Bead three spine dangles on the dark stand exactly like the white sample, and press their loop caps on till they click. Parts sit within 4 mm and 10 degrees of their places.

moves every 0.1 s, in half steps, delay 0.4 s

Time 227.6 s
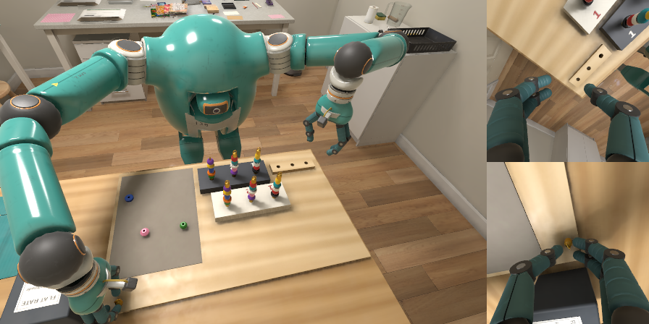C548 R436646283500600500503500400014t500484646i512515647m488515647e398578346 L557612375500600500424500565050t500534645i512467647m488467647e607567429

Rt500506500i500494500m500494500
Rt500505500i500494500m500494500
Rt500505500i500494500
Rt500503499i500497499m500497499
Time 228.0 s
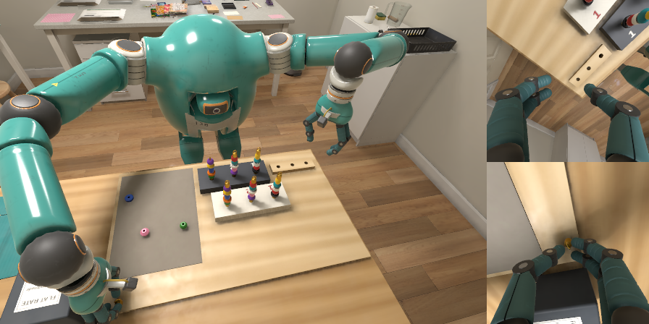C548 R436646283500600500503500400007t500488646i512512647m488511647e398578346 L557612375500600500424500565050t500534645i512467647m488467647e607567429

Rt500505498i500496498m500497498
hold
Rt500505498i500494498m500496499
Rm500497499
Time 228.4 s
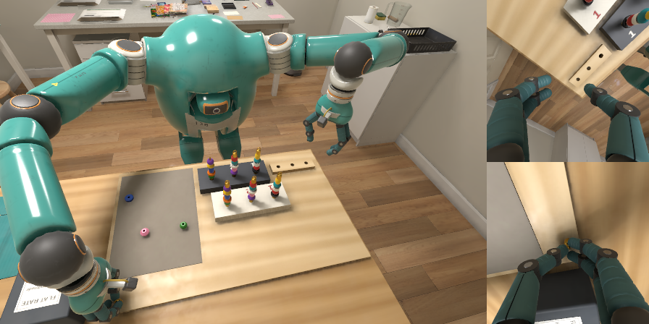C548 R436646283500600500503500400000t500493646i512508648m488505647e398578346 L557612375500600500424500565050t500534645i512467647m488467647e607567429

R500498500
R500492500i500494497
R500484500
R501468502
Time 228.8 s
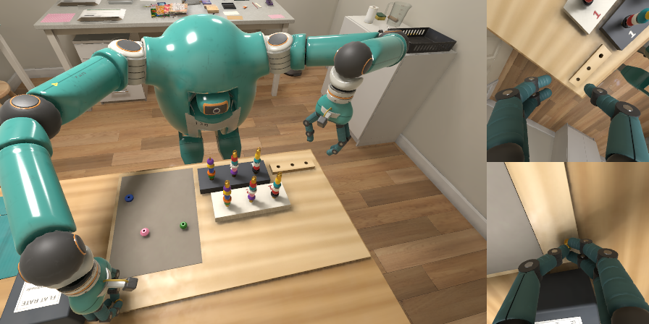C548 R436646283500600500503500400000t500494645i512508647m488504646e398578346 L557612375500600500424500565050t500534645i512467647m488467647e607567429

R504454509500502500500
R514454531500506500500
R527458556500508500500
R543460581500512500500
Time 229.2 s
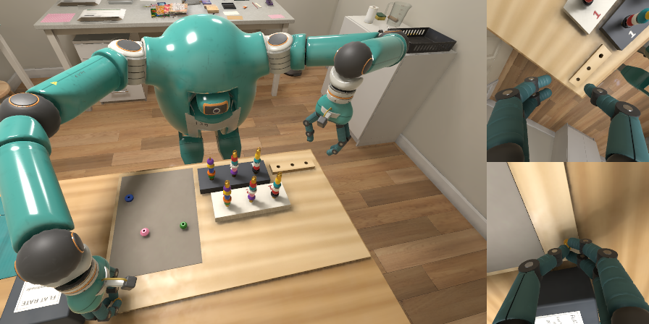C548 R436644283500600500503500400000t500494645i512508647m488503646e398577346 L557612375500600500424500565050t500534645i512467647m488467647e607567429

R553458599500514500500e470460518 Le500502500
R554460607502516501500e478458519
R554460607502516501500
R556460608502516499500
